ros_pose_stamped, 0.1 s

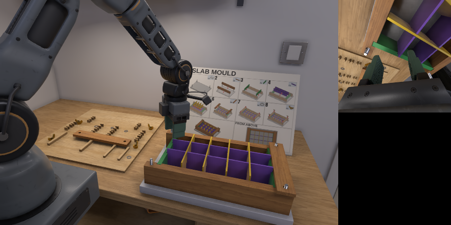R 424 -228 129, -1 0 -100, -77 -64 0, 52. Base. Camera -201 -400 463, 88 27 -39, 30 -96 1
pose: {position: {x: 0.4241, y: -0.2283, z: 0.1291}, orientation: {x: 0.904, y: -0.427, z: -0.005, w: 0.000}}
gripper: {position: 0.0519}
base: {forward: 0.0000, left: 0.0000, turn_left: 0.000}

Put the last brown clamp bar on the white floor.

pose: {position: {x: 0.4331, y: -0.1731, z: 0.1290}, orientation: {x: 0.868, y: -0.497, z: -0.005, w: -0.005}}
